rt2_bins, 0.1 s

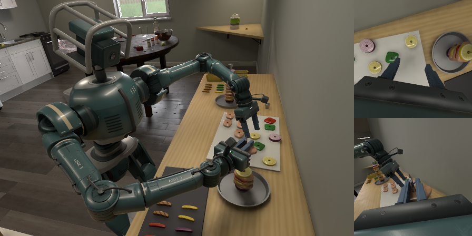R 546 167 221, 16 99 -2, 99 -16 0, 14. L 498 351 146, 34 -5 -94, -16 -99 0, 66. Base. Camera 764 -464 704, -56 67 -50, 80 60 -9

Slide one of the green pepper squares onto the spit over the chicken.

0 128 129 110 128 128 128 222 130 140 114 128 128 128 103 128 128 128
